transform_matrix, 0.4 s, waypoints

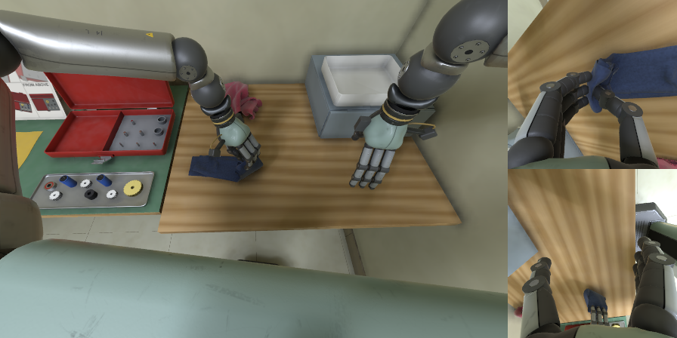R 448 -233 164, 1 1 -100, -100 3 -1, 126, tips 0 -76 145, 23 74 147, 0 73 147, -23 74 147. L 463 67 86, -14 -36 -92, 35 85 -39, 3, tips 0 9 144, 23 -10 146, 0 -12 146, -23 -11 147. Base. Camera 124 7 586, 52 6 -85, 11 -99 0
right matrix: -0.034 -0.999 0.006 0.448 -0.999 0.034 0.007 -0.233 -0.007 -0.006 -1.000 0.164; gripper: 0.126; thumb: 0.000 -0.076 0.145; index: 0.023 0.074 0.147; middle: 0.000 0.073 0.147; ring: -0.023 0.074 0.147
left matrix: -0.926 0.350 -0.143 0.463 0.379 0.851 -0.364 0.067 -0.006 -0.391 -0.920 0.086; gripper: 0.003; thumb: 0.000 0.009 0.144; index: 0.023 -0.010 0.146; middle: 0.000 -0.012 0.146; ring: -0.023 -0.011 0.147
base: 0.000 0.000 0.000

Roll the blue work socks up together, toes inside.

right matrix: -0.034 -0.999 0.006 0.448 -0.999 0.034 0.007 -0.232 -0.007 -0.006 -1.000 0.164; middle: 0.000 0.074 0.147
left matrix: -0.997 0.062 -0.042 0.477 0.075 0.783 -0.618 0.103 -0.006 -0.619 -0.785 0.070; gripper: 0.000; thumb: 0.000 0.002 0.141; index: 0.023 -0.009 0.146; middle: 0.000 -0.001 0.142; ring: -0.023 -0.010 0.147
